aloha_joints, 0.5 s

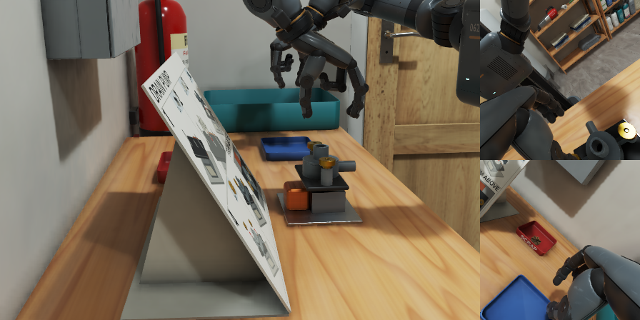R joints 71 89 -54 120 -102 72 -128, 509 -188 171, -1 0 -100, 100 0 -1, 14, tips 17 26 124, 25 67 125, 6 44 75, -13 40 66. L joints 107 50 -95 78 140 -111 -136, 535 163 168, 0 -2 -100, 100 -8 1, 62, tips 17 -7 123, 27 -86 125, 6 -86 125, -13 -40 67. Torso joints 515. Camera 859 1059 341, -18 -95 -27, -98 19 -2
[1.859, 0.876, -1.663, 1.356, 2.446, -1.946, -2.374, 0.65, 0.017, -0.007, 0.123, 0.027, -0.086, 0.125, 0.006, -0.086, 0.125, -0.013, -0.040, 0.067, 1.243, 1.558, -0.938, 2.090, -1.784, 1.257, -2.234, 0.14, 0.017, 0.026, 0.124, 0.025, 0.067, 0.125, 0.006, 0.044, 0.075, -0.013, 0.040, 0.066, 0.515]

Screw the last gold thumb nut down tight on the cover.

[1.929, 1.237, -1.705, 1.574, 2.677, -1.573, -1.643, 0.65, 0.017, -0.007, 0.123, 0.027, -0.086, 0.125, 0.006, -0.086, 0.125, -0.013, -0.040, 0.066, 1.242, 1.564, -0.938, 2.093, -1.782, 1.255, -2.236, 0.14, 0.017, 0.025, 0.124, 0.025, 0.068, 0.125, 0.006, 0.044, 0.074, -0.013, 0.040, 0.066, 0.515]
